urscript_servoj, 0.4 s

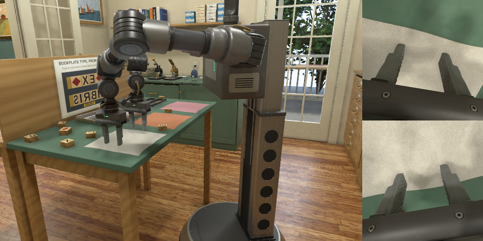R joints 103 -2 -119 101 -59 7 130, 456 -17 32, 0 0 -100, 88 -48 0, 50. L joints 100 15 -120 92 -63 9 47, 547 149 32, 0 0 -100, 88 -48 0, 50. Torso joints 681. Base. Camera 388 1107 384, -11 -95 -28, -99 12 -1
servoj([1.7920, -0.0297, -2.0846, 1.7635, -1.0223, 0.1253, 2.2730]) # right
rq_move(140) # right
servoj([1.7498, 0.2678, -2.0925, 1.6005, -1.0930, 0.1624, 0.8278]) # left
rq_move(139) # left
set_torso([0.681])
set_base([0.000, 0.000, 0.0000])

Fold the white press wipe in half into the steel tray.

servoj([1.7591, -0.0337, -2.0999, 1.7502, -1.0138, 0.0961, 2.2628]) # right
servoj([1.7220, 0.2639, -2.1007, 1.5863, -1.0766, 0.1396, 0.8204]) # left
set_base([0.000, 0.000, -0.0002])
